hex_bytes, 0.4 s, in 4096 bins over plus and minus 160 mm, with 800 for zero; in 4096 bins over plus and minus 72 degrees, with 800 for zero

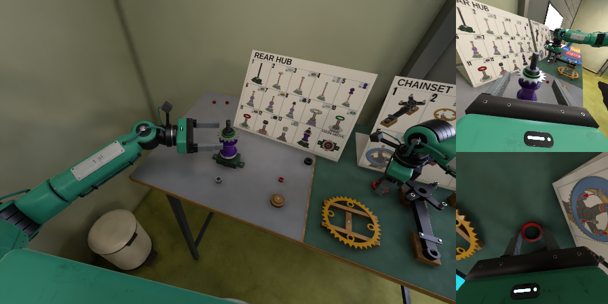R 487 543 362, 0 100 -1, 65 1 76, 44. L -34 424 469, 99 11 13, 13 -2 -99, 91. Base. Camera 558, 0 73 68, 100 0 0

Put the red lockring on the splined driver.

A657005637A3817637AF57DB7EE985809803812405800800800
